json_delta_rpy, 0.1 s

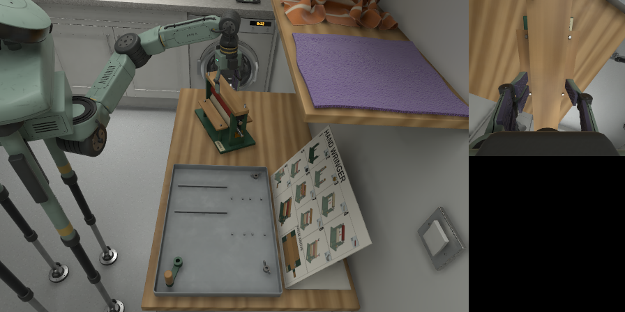R 752 146 211, 0 -1 -100, -99 -10 0, 65. Base. Camera 371 -829 890, 29 64 -71, 93 -35 7

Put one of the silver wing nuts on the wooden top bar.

{"arm": {"position": {"x": 0.8, "y": -13.7, "z": 7.4}, "rotation": {"roll": 0.0, "pitch": 0.0, "yaw": 2.8}, "grip": 0.23}}
